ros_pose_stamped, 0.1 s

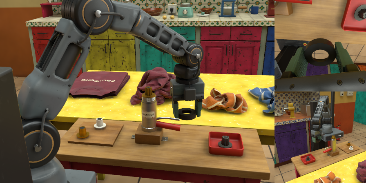R 397 -341 154, 1 -1 -100, 26 -96 1, 58. Base. Camera -501 -379 564, 91 20 -35, 20 -98 -3
pose: {position: {x: 0.3974, y: -0.3408, z: 0.1540}, orientation: {x: 0.991, y: 0.133, z: 0.004, w: 0.007}}
gripper: {position: 0.0583}
base: {forward: 0.0000, left: 0.0000, turn_left: 0.000}

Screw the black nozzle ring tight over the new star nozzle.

pose: {position: {x: 0.4078, y: -0.3233, z: 0.2085}, orientation: {x: 0.949, y: 0.317, z: 0.005, w: 0.003}}
gripper: {position: 0.0462}
